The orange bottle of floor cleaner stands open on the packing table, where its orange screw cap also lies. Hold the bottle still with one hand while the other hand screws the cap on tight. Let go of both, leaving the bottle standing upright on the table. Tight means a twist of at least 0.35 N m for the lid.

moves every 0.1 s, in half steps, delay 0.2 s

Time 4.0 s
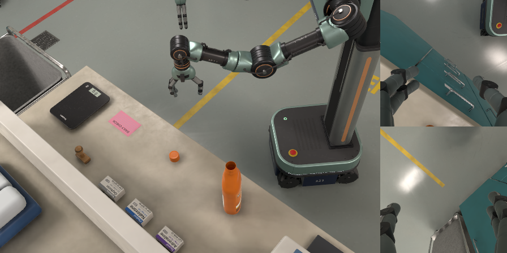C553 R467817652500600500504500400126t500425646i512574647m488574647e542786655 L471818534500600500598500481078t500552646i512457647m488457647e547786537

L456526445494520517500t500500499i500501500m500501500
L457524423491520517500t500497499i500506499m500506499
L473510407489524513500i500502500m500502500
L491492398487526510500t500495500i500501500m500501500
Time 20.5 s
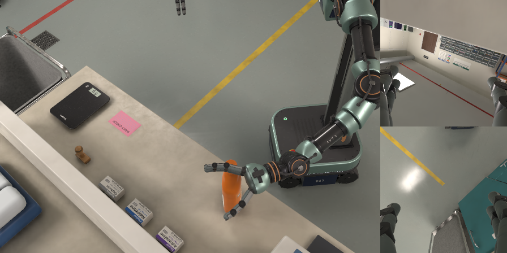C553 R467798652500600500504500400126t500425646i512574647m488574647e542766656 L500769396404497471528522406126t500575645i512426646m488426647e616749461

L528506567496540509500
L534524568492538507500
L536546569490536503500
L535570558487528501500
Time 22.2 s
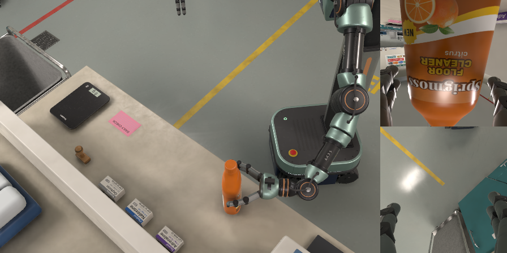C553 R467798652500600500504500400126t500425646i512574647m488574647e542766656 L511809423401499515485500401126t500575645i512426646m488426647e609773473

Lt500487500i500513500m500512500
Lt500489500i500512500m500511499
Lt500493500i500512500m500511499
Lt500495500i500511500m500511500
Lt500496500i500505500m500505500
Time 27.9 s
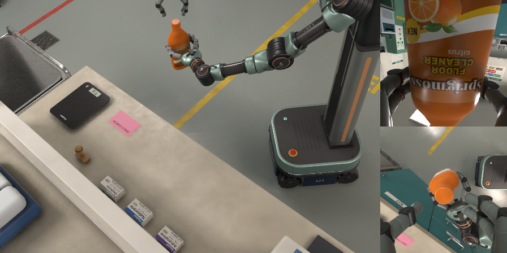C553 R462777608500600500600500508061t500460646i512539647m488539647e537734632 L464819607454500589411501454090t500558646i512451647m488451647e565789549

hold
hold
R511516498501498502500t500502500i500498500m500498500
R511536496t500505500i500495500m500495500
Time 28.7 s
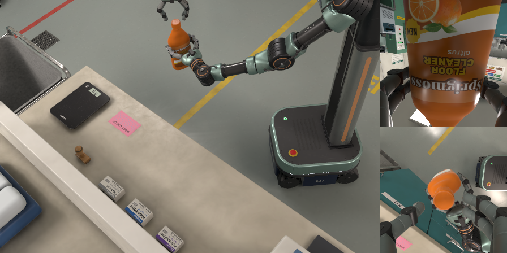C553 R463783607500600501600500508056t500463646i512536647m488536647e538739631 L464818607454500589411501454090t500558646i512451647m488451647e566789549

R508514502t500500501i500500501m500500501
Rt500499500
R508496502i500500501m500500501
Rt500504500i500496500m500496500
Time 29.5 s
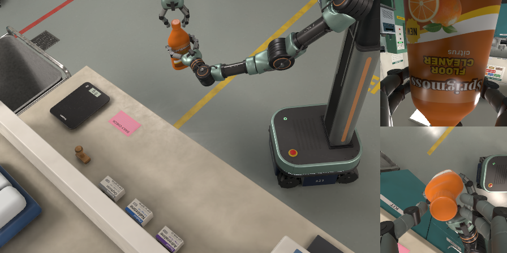C553 R463790607500600501600500508043t500470645i512530647m488530647e539742631 L464818607454500589411501454090t500558646i512451647m488451647e566789549

Rt500516494i500488496m500490496
R508496502500506500500t500522492i500484495m500485495
R508496502501544502500t500520493i500484495
R507496503499584503500t500521493i500483495m500485496
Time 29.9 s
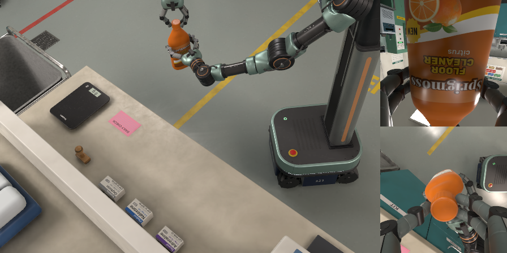C553 R463790606500600501600500508032t500475644i512525646m488523646e539742631 L464818607454500589411501454090t500557646i512451647m488450647e566789549

R507496503499604503500
R508496505499612503500
R508496505499612503500
R509498504499612503500
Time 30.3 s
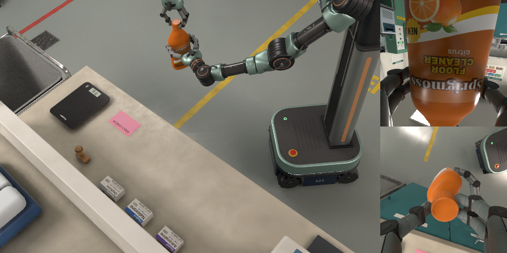C553 R463790607499600502592501461030t500476645i512524646m488523646e539742631 L464818607454500589411501454090t500557646i512451647m488450647e566789549

R509498504498612501500
R508496502498612501500
R509496504499612503500
R509496504499612503500
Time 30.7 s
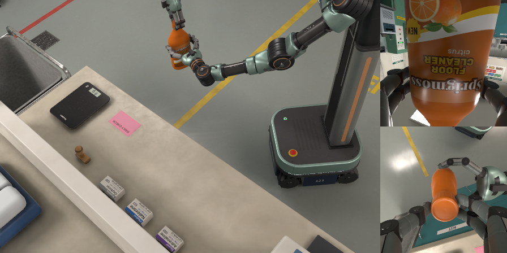C553 R463791607499600502538502407030t500476645i512524646m488523646e539743631 L464818607454500589411501454090t500557646i512451647m488450647e566789549

R510498501499612503500
R508496502499612503500
R510496501499612503500
R508496502498612501500
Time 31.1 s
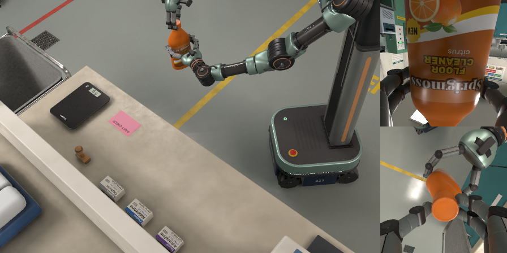C553 R463791607499600502461501408030t500476645i512525646m488523646e539744631 L464818607454500589411501454090t500557646i512451647m488450647e566789548

R510498501498610501500
R508496502499612503500
R509498499499612503500
R509496499499612503500
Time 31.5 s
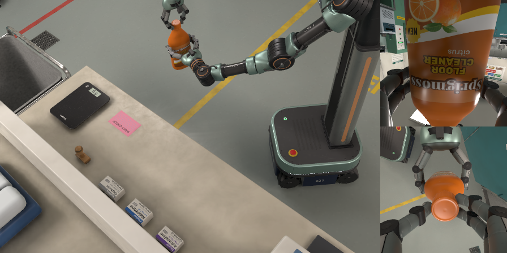C553 R463791607499600501407500462030t500476645i512525646m488523646e539744631 L464818607454500589411501454090t500557646i512451647m488450647e566789548

R509496499498612501500
R507496500498612501500
R505496501499610503500
R507498500499610503500
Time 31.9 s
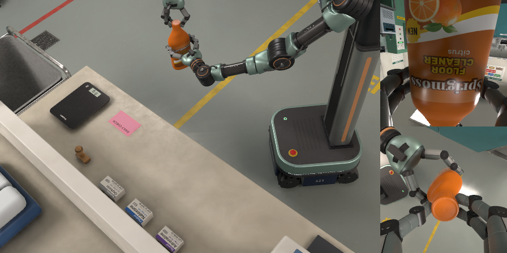C553 R464791607499600502408499540030t500476645i512525646m488523646e540745631 L464818607454500589411501454090t500557646i512451647m488450647e566789549

R506498499499612503500
R506496499499608503500
R507496500499596503500
R507496500498582501500m500483494
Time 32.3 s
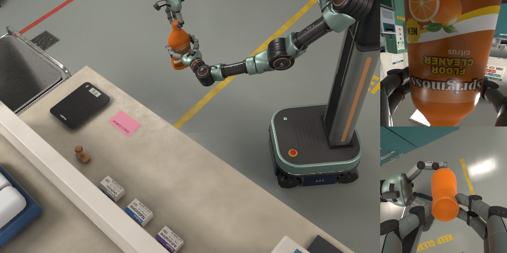C553 R464791607499600502462498593030t500476645i512524646m488523646e540745631 L464818607454500589411501454090t500557646i512451647m488450647e566789549

R505496501498566501500
R504494502500552500500
R507496503501532502500
Ri500487495m500481493
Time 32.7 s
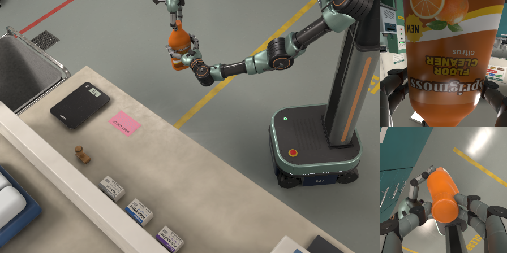C553 R463791606499600501520499598030t500476645i512523646m488524646e540744631 L464818607455500589411501455089t500557646i512451646m488451647e565789548

hold
hold
Ri500489496
hold
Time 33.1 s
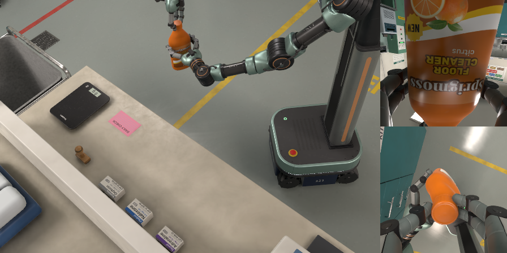C553 R463791606499600502532499595029t500476645i512520646m488525646e540744631 L464818607455500589411501455089t500557646i512451647m488451647e565789548

Rt500510496i500494498m500490497
Rt500499500i500499500m500499500
Rt500498500i500501500m500501500
Rt500498500i500503500m500503500
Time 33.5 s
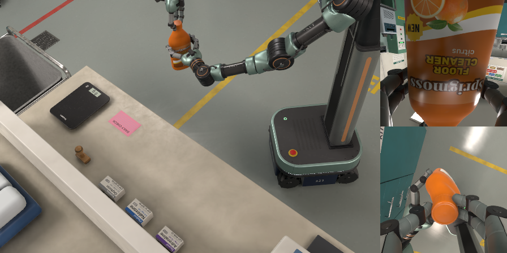C553 R463791606499600502532499595029t500476645i512520646m488525646e540744630 L464818607455500589411501455089t500557646i512451647m488451647e565789548

Rt500498500i500505500m500504500
Rt500493500i500511500m500508500
Rt500489500i500513500m500508500
Rt500492500
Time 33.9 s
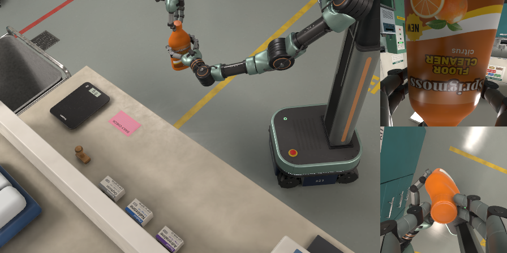C553 R463791607499600502533499594036t500472645i512523646m488528646e540744630 L464818607454500589411501454089t500557646i512451647m488451647e566789548

Ri500506500
Rm500502500
hold
hold
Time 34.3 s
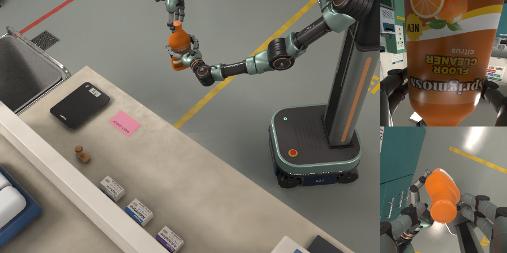C553 R463791606499600502533499594054t500463645i512535646m488535646e540744630 L464818607454500589411501454089t500557646i512451647m488451647e566789549

hold
R508496502500494500500
R508496502500486500500
R508498502500476500500
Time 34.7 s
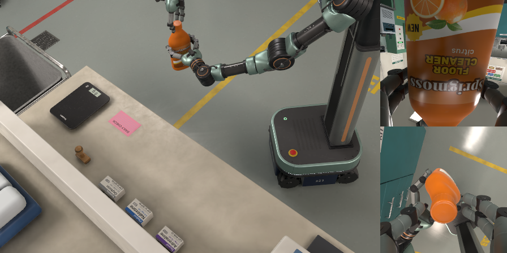C553 R463791606499600502533499594055t500463645i512536646m488536646e540744630 L464818607454500589411501454089t500557646i512451647m488451647e566789549

R508498502500470500500
R508498502500466500500
R507496500500464500500
R509496499500462500500
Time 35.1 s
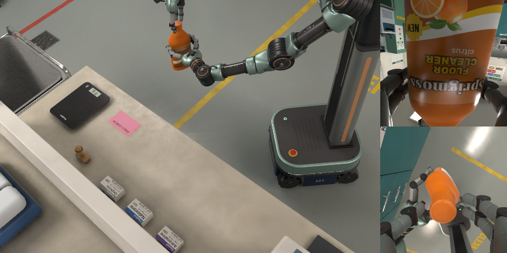C553 R464791607499600502519499598055t500463645i512536646m488536646e540745630 L464818607454500589411501454089t500557646i512451647m488451647e566789549

R510496501501464502500
R508498502501464502500
R508496502500464500500
R508496502500462500500
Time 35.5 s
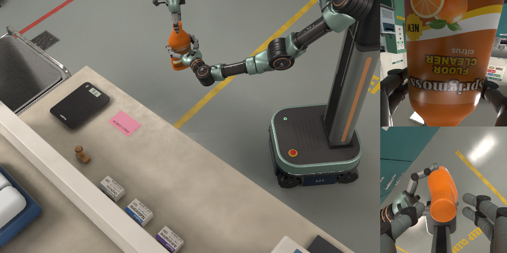C553 R464791606499600502496498600055t500463645i512536646m488536646e540746630 L464818607454500589411501454089t500557646i512451647m488451647e566789549

R508498502500464500500
R507498500503464501500
R507496500503464501500
R508496502500462500500
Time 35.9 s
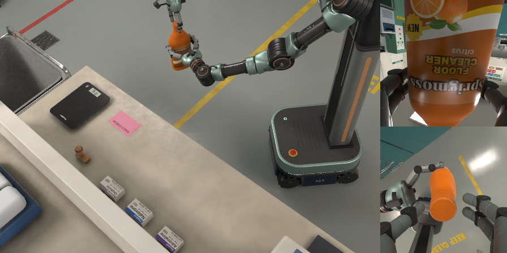C553 R464791606498600501468498595055t500463645i512536646m488536646e541747630 L464818607454500589411501454089t500557646i512451647m488451647e566789549

R508498502500464500500
R507496503500464500500
R507496500500466500500
R508496502500470500500
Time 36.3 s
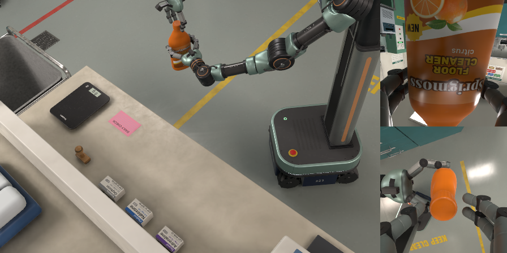C553 R464791606498600502444497583055t500463645i512536646m488536646e541748630 L464818607454500589411501454089t500557646i512451647m488451647e566789549

R507498500501476502500
R507498500501482502500
R507498500500488500500
hold
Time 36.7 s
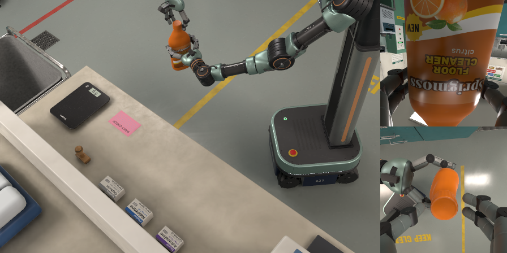C553 R465791606498600502427497569055t500463645i512536646m488536646e541749630 L464818607454500589411501454089t500557646i512451647m488451647e566789549

hold
hold
Rt500508500i500492500m500492500
Rt500512500i500488500m500488500
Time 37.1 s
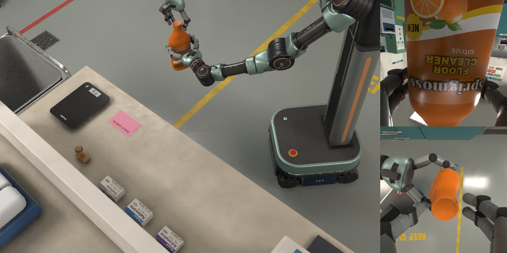C553 R465791606498600501424497565055t500463645i512536646m488536646e541749630 L464818607454500589411501454089t500557646i512451647m488451647e566789549

Rt500512500m500488500
Rt500510500i500489500m500489500
Rt500505499i500497500m500496499
Rt500511497i500492498m500493498
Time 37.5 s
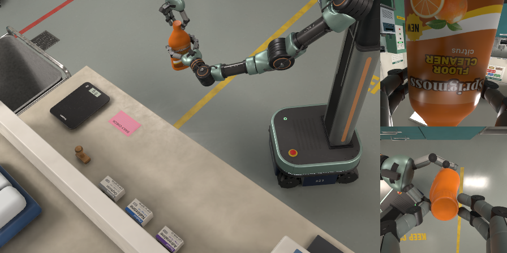C553 R465791606498600501424497565036t500473645i512527646m488526647e541749630 L464818607454500589411501454089t500557646i512451647m488451647e566789549

Rt500518493i500487496m500488496
Rt500518493i500486495m500487496
R505496501500506500500t500520493i500483495m500485495
R505496501498520501500t500519493
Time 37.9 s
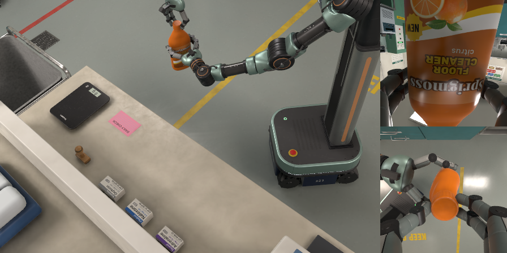C553 R465791606498600501424497565031t500476645i512525646m488523646e541749630 L464818607454500589411501454089t500557646i512451647m488451647e566789549

R505496501498530501500
R505496501499536503500t500521492i500482495m500483495
R505496501501528502500
R507496500500516500500 L503494501499498503500
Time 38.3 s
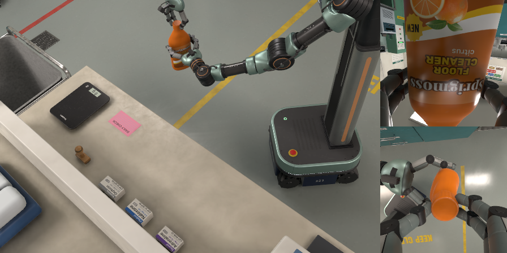C553 R465791606498600501432498573030t500477645i512524646m488523646e541749630 L464818607454500589411501454089t500557646i512451647m488451647e566789548

Ri500482494m500482494 L503492501499496503500
hold
hold
L503494501
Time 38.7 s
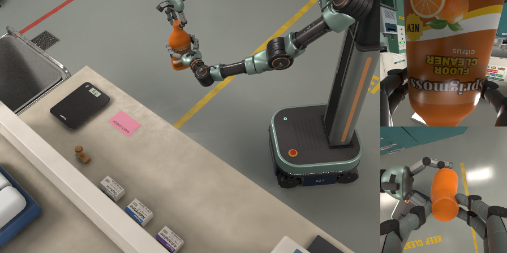C553 R465791606497600502441497580030t500477645i512524646m488524646e541749630 L464818607455500590410500455089t500557646i512451646m488451647e565788548

L503494501498494501500
hold
hold
hold
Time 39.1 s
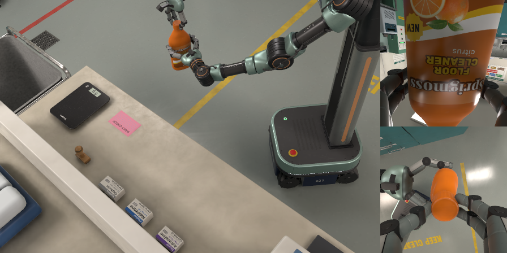C553 R465791606497600502440497580030t500477645i512524646m488524646e541749630 L464818607455500589411500455089t500557646i512451646m488451647e565789548

hold
hold
R508496502
R511494503
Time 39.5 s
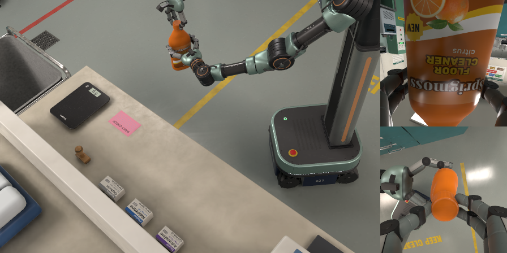C553 R465791606497600502440497580030t500477645i512524646m488524646e541749630 L464818607455501589411500455089t500557646i512451646m488451647e566789548

R511494503 L503494501501494502500
hold
hold
R507494500500518500500
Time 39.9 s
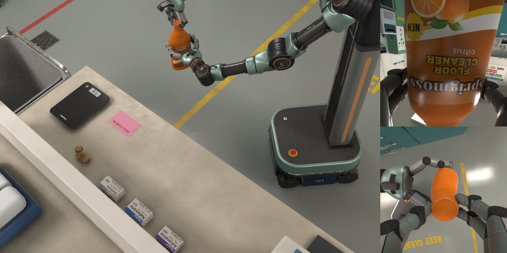C553 R465791606497600502440497580030t500477645i512524646m488524646e542751629 L464818607454500589411500454089t500557646i512451646m488450647e566789549

R507494500498530501500
R505494501498526501500
hold
hold
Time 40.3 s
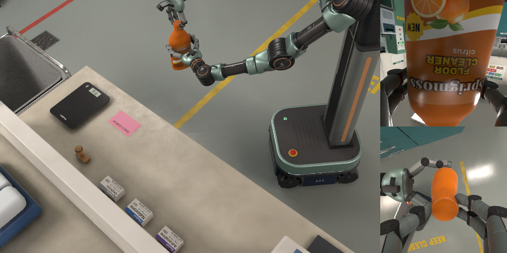C553 R465791606497600502447497585030t500476645i512524646m488523646e542751629 L464818607454500589411500454089t500557646i512451646m488450647e566789549

hold
R507496500500520500500
R507496500500538500500
R507494500498546501500m500485495
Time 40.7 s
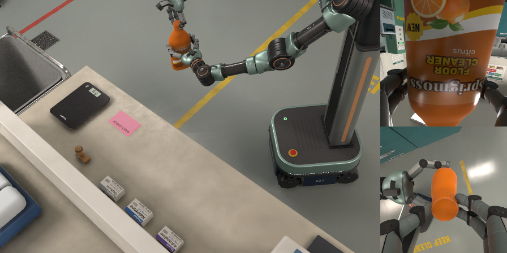C553 R465791606497600501451497587030t500476645i512524646m488523646e542751629 L464818607454500589411500454089t500557646i512451646m488450647e566789549

R505494501498544501500
R505494501498528501500i500480493m500488496
Ri500478493m500492498 L505494501
hold
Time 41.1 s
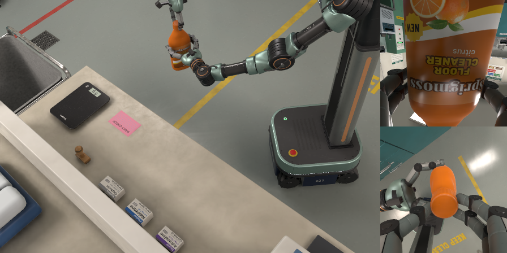C553 R466791606498600502474498597027t500477645i512526647m488518645e542751629 L464818607454500589411501454089t500557646i512451646m488451647e566789549

hold
Rt500510497i500488497m500496499
Rt500499500i500499500m500500499
Rt500498500i500501500m500501500
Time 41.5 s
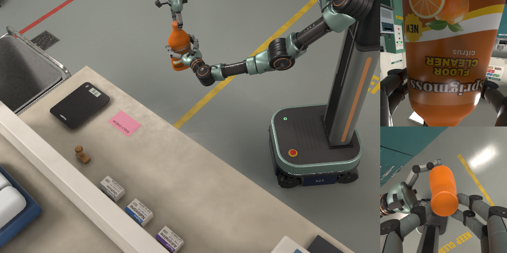C553 R466791607498600501479498598026t500478645i512526647m488517645e542751629 L464818607453500588412501453089t500557646i512451646m488451647e566789549

Rt500497500i500503500m500503500
Rt500497500i500504500m500504500
Rt500493500i500507500m500512501
Rt500487500i500508500m500518501
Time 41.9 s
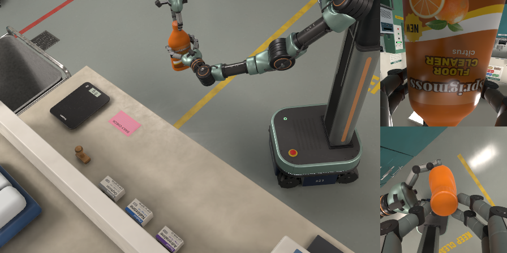C553 R466791606498600501480498598031t500475645i512528647m488518645e542751629 L464818607453500588412501453089t500557646i512451647m488451647e567790549

R505498501t500490500i500506500m500517501 L503490501499502503500
Rt500495500i500503499m500508500
Rm500502500 L504492500
L507494500500502500500
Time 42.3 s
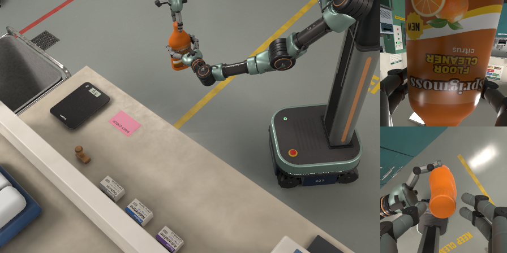C553 R466791606497600501480498598054t500464645i512535647m488534646e542751629 L464818607453500588412500453089t500557646i512451647m488451647e567790549

hold
hold
hold
R505478501t500496500i500504500m500504500
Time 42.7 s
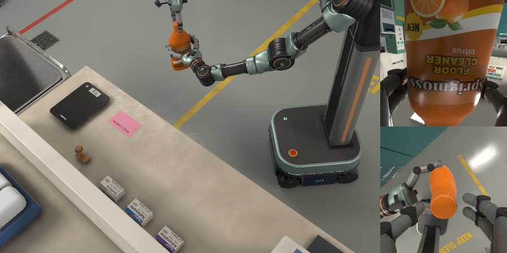C553 R465791606497600501480498598056t500463645i512536646m488536646e542751629 L464818607454500589411500454089t500557646i512451647m488451647e566789549

R505456501t500493500i500507500m500507500
R504434511
R504430523 L502492496
R501440537 L504492479
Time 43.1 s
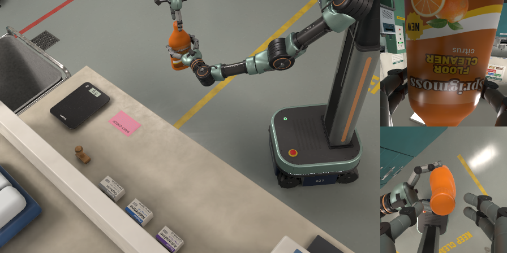C553 R465789606497600501480498598059t500461645i512538646m488538646e541749629 L464818607454500589411500454089t500557646i512451647m488451647e566789549

R499462542 L504492456
R500476539 L505492425
R503484528 L505490402499498498500
L506488385
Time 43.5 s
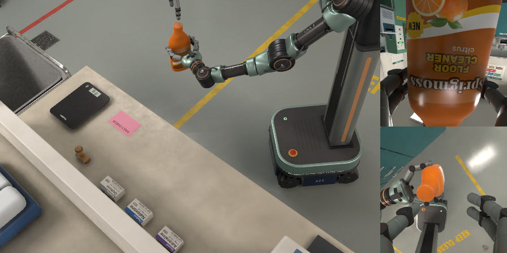C553 R465776613497600501480498598069t500456645i512543646m488543646e539745632 L464818603454500589411500454089t500557646i512451647m488451647e566790546

R505496504 L511486384499498498500
L512484383500496500500
L515482389499496498500
L518480389499494498500
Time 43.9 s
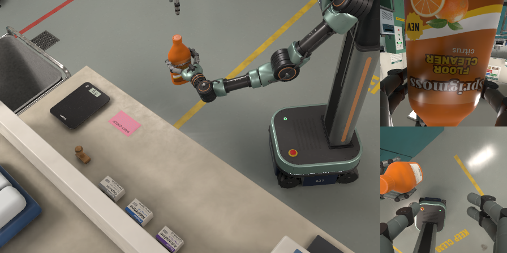C553 R464774616497600501480498598069t500456645i512543646m488543646e538745634 L464817581453501588412501453089t500557646i512451647m488451647e569792534

L520476388499494498500
L524476391501494497500
L524470388499492498500
L530472394499492498500
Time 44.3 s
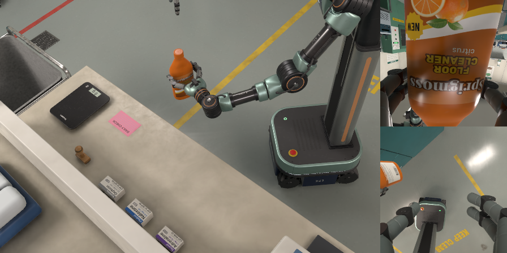C553 R464774616497600501480498598069t500456645i512543646m488543646e538745634 L467815557450503586414503450089t500557646i512451647m488450647e573793521

L531468391499490498500
L533466395500490500500
L533466395500490500500
L535466398500490500500
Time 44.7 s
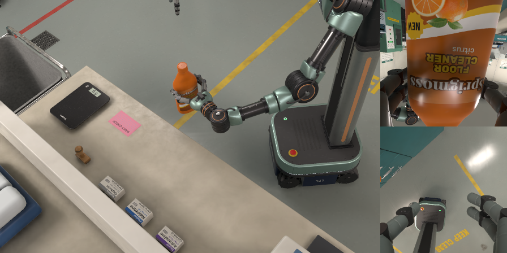C553 R464774616497600501480498598069t500456645i512543646m488543646e538744634 L472810534445504583417504445089t500557646i512451647m488451647e580792507

L537464394500488500500
L539466398500486500500
L541468397501484502500
L541470397499482503500
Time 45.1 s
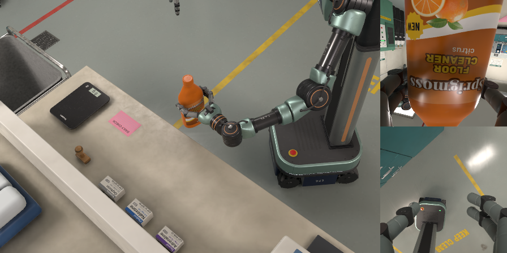C553 R464774616497600501480498598069t500456645i512543646m488543646e538744635 L478804511439504579421504439089t500557646i512451647m488451647e588788494

L542472394498482501500
L540474399500482500500
L540476395501480502500
L541478397501478502500
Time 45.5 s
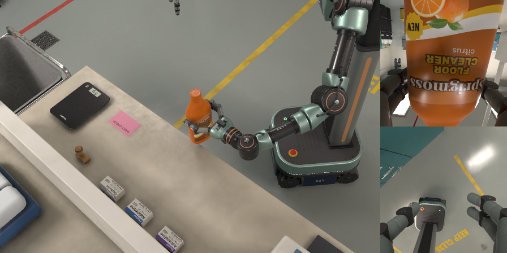C553 R464774616497600501480498598069t500456645i512543646m488543646e538744635 L486800489430504571429504430089t500557646i512451647m488450647e598782483

L543480396500476500500
L544480397500476500500
L542482398500476500500
L544484397499474503500
